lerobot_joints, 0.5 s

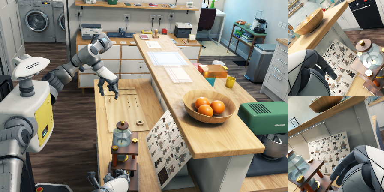R joints 20 69 3 88 -53 78 -169, 524 -361 1090, -29 82 -50, 94 33 0, 19, tips 16 33 134, 25 69 135, 6 68 135, -11 69 131. L joints 114 60 -59 136 95 -89 87, 452 37 1221, 4 2 -100, -95 30 -3, 38, tips 12 -13 134, 16 -88 136, 6 -47 80, -11 -44 71. Torso joints 641. Base. Camera 591 -1080 1888, 3 86 -50, 100 1 8
{"right_j1.pos": 20.2, "right_j2.pos": 69.0, "right_j3.pos": 3.0, "right_j4.pos": 87.9, "right_j5.pos": -52.7, "right_j6.pos": 77.6, "right_j7.pos": -169.0, "right_grip.pos": 18, "right_thumb_x.pos": 15.7, "right_thumb_y.pos": 33.1, "right_thumb_z.pos": 134.1, "right_index_x.pos": 24.8, "right_index_y.pos": 68.6, "right_index_z.pos": 135.5, "right_middle_x.pos": 6.5, "right_middle_y.pos": 68.2, "right_middle_z.pos": 134.9, "right_ring_x.pos": -11.3, "right_ring_y.pos": 69.3, "right_ring_z.pos": 131.4, "left_j1.pos": 114.3, "left_j2.pos": 60.5, "left_j3.pos": -58.7, "left_j4.pos": 136.0, "left_j5.pos": 95.2, "left_j6.pos": -89.3, "left_j7.pos": 86.8, "left_grip.pos": 37, "left_thumb_x.pos": 12.4, "left_thumb_y.pos": -13.2, "left_thumb_z.pos": 134.0, "left_index_x.pos": 16.4, "left_index_y.pos": -88.5, "left_index_z.pos": 135.6, "left_middle_x.pos": 6.3, "left_middle_y.pos": -46.9, "left_middle_z.pos": 79.6, "left_ring_x.pos": -10.7, "left_ring_y.pos": -43.5, "left_ring_z.pos": 71.0, "t1.pos": 641.1, "forward.pos": 0.0, "left.pos": 0.0, "turn_left.pos": 0.0}

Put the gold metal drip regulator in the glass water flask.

{"done": true}
